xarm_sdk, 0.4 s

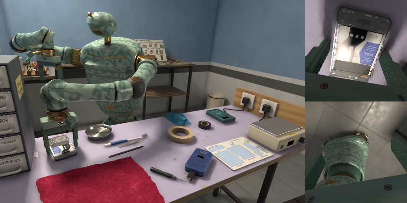R 411 -184 176, 0 -1 -100, 1 -100 1, 110. L 671 125 15, 1 0 -100, 85 -52 1, 82. Base. Camera 1108 623 419, -89 -31 -34, -35 94 5
right.set_servo_cartesian([411.1, -184.5, 175.9, 179.6, -0.2, 0.7])
right.set_gripper_position(850)
left.set_servo_cartesian([671.5, 125.3, 14.6, 179.4, -0.2, 58.4])
left.set_gripper_position(635)
base.move(0.0, 0.0, 0.0)

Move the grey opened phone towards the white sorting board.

right.set_servo_cartesian([410.9, -184.3, 176.0, 179.6, -0.2, 0.7])
left.set_servo_cartesian([671.1, 125.0, 14.6, 179.5, -0.2, 58.4])
left.set_gripper_position(601)
base.move(0.1, -0.2, 0.0)
